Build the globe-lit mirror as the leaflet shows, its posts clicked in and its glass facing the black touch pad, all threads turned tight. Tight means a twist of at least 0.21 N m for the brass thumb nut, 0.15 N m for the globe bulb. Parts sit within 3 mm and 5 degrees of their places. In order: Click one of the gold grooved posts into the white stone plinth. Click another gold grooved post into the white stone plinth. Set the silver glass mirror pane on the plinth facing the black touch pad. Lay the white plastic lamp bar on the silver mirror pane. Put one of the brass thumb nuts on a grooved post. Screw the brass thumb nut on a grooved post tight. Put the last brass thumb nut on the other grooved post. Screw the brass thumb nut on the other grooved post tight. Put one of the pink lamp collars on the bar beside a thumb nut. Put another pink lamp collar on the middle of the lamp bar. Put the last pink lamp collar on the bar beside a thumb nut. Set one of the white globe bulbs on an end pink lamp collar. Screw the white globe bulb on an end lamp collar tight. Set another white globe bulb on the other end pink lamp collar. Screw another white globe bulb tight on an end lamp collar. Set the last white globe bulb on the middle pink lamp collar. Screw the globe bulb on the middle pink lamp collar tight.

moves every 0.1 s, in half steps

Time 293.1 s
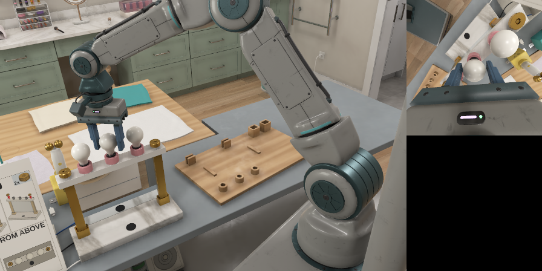C531 R434624447499600501400499507052e516538428

R500500500498396499488
R499500502500480500500
R500500500502570501500
R501502498502612501500
R500502500500620500500
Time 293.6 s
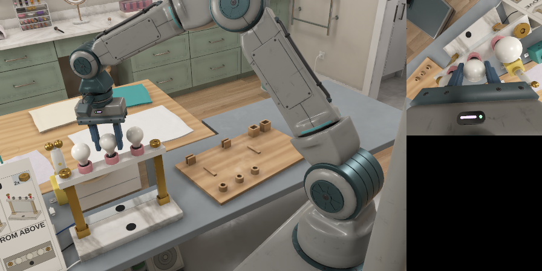C531 R435624447499600501401499510043e516538427

R500504500500622500500
R500506500500616500500
R500506500500588500500
R500506500500558500500
R500506500500542500500
